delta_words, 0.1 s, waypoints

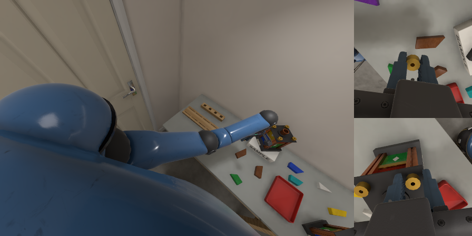R 745 715 -230, 0 100 0, -99 0 -15, 31. L 417 675 302, 0 100 0, 99 0 11, 22. Base. Camera 891, 0 83 56, 100 0 0

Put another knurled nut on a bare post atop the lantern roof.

R right 0 ccw 27 L down 1 close 22 B500499500
